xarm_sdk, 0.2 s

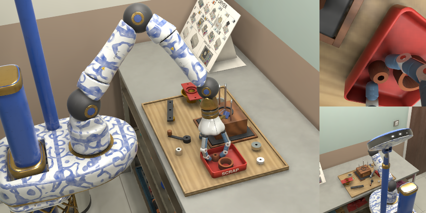R 469 -144 33, 1 -21 -98, 4 -98 21, 96, tips 0 -112 126, 24 14 147, -24 14 147. Base. Camera -11 -1308 1115, 20 80 -57, 96 -28 -6
arm.set_servo_cartesian([469.1, -144.5, 32.6, 167.7, 0.0, 2.3])
arm.set_gripper_position(574)
arm.move_thumb(0.0, -111.9, 126.1)
arm.move_index(24.2, 14.0, 147.2)
arm.move_middle(-24.4, 13.9, 147.0)
base.move(0.0, 0.0, 0.0)

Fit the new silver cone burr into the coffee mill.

arm.set_servo_cartesian([469.0, -144.8, 45.5, 167.7, 0.0, 2.6])
arm.set_gripper_position(575)
arm.move_thumb(0.0, -111.5, 126.2)
arm.move_index(24.3, 14.1, 147.1)
arm.move_middle(-24.7, 13.2, 147.8)
base.move(0.1, 0.0, 0.0)
